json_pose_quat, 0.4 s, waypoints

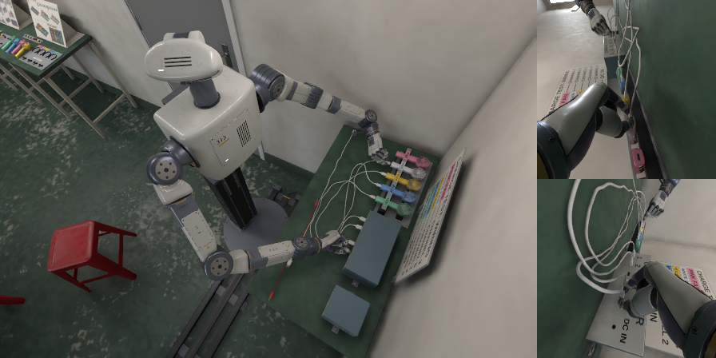R 562 81 54, 79 23 -57, -23 97 7, 4, tips 15 33 124, 16 59 125, 7 45 62, -10 43 56, -22 42 50. L 462 554 51, 84 11 -53, -21 97 -13, 1, tips 14 -35 124, 16 -57 125, 7 -45 63, -10 -43 56, -22 -42 51. Base. Camera 647 -280 1214, -41 30 -86, 73 68 -11
{"right": {"position": [0.562, 0.081, 0.054], "rotation": [0.455, -0.088, 0.882, 0.087], "gripper": 0.004, "thumb": [0.015, 0.033, 0.124], "index": [0.016, 0.059, 0.125], "middle": [0.007, 0.045, 0.062], "ring": [-0.010, 0.043, 0.056], "little": [-0.022, 0.042, 0.050]}, "left": {"position": [0.462, 0.554, 0.051], "rotation": [0.486, -0.123, 0.865, -0.004], "gripper": 0.001, "thumb": [0.014, -0.035, 0.124], "index": [0.016, -0.057, 0.125], "middle": [0.007, -0.045, 0.063], "ring": [-0.010, -0.043, 0.056], "little": [-0.022, -0.042, 0.051]}, "base": [0.000, 0.000, 0.000]}

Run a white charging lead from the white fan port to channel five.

{"right": {"position": [0.566, 0.080, 0.052], "rotation": [0.456, -0.098, 0.881, 0.081], "gripper": 0.000, "thumb": [0.017, 0.046, 0.120], "index": [0.018, 0.047, 0.121], "ring": [-0.011, 0.043, 0.055]}, "left": {"position": [0.466, 0.555, 0.050], "rotation": [0.486, -0.111, 0.867, 0.003], "gripper": 0.000, "thumb": [0.018, -0.062, 0.112], "index": [0.021, -0.031, 0.113], "little": [-0.021, -0.042, 0.051]}}
